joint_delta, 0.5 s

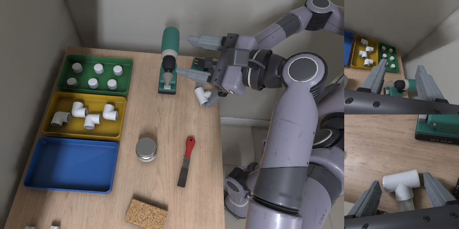R joints 84 -12 -95 72 -105 57 24, 417 210 33, 19 45 -87, 91 -42 -2, 81. L joints 22 102 28 137 -106 84 92, 379 381 389, 89 25 -39, 42 -79 44, 56. Torso joints 376. Camera 174 639 757, 31 -35 -88, -66 -75 6

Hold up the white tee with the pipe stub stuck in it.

R483480488462497485468476
